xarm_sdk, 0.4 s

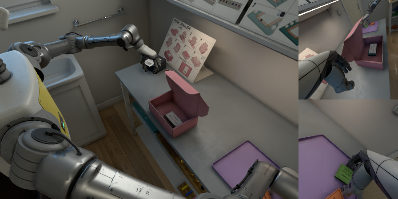R 755 -526 820, 2 1 -100, 99 12 3, 62, tips 12 12 134, 25 90 135, 7 90 135, -11 90 132. L 634 235 980, -6 -6 -100, -70 72 0, 32, tips 15 -26 134, 25 -75 135, 7 -75 136, -11 -75 131. Base. Camera 212 -545 1637, 32 63 -71, 86 -51 -7
right.set_servo_cartesian([754.7, -526.5, 820.2, 178.6, -0.1, 97.2])
right.set_gripper_position(507)
right.move_thumb(12.3, 11.9, 133.7)
right.move_index(25.2, 89.8, 134.9)
right.move_middle(6.7, 90.1, 135.2)
right.move_ring(-11.2, 90.4, 131.7)
left.set_servo_cartesian([634.4, 235.0, 979.5, 179.7, -4.8, -135.7])
left.set_gripper_position(266)
left.move_thumb(14.6, -26.2, 133.8)
left.move_index(24.7, -74.6, 135.3)
left.move_middle(6.8, -75.1, 135.5)
left.move_ring(-11.0, -75.4, 131.1)
base.move(0.0, 0.0, 0.0)

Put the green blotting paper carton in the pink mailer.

right.set_servo_cartesian([755.1, -526.3, 819.7, 178.5, 0.0, 97.2])
right.set_gripper_position(404)
right.move_thumb(13.3, 17.9, 133.7)
right.move_index(25.2, 82.2, 134.9)
right.move_middle(6.7, 83.2, 135.3)
right.move_ring(-11.2, 83.4, 131.7)
left.set_servo_cartesian([634.5, 235.0, 979.4, 179.7, -4.8, -135.7])
left.set_gripper_position(268)
left.move_thumb(14.4, -25.7, 134.2)
left.move_index(24.5, -74.3, 135.3)
left.move_middle(6.8, -74.4, 135.4)
left.move_ring(-11.0, -74.7, 131.1)
base.move(0.0, 0.1, 0.0)
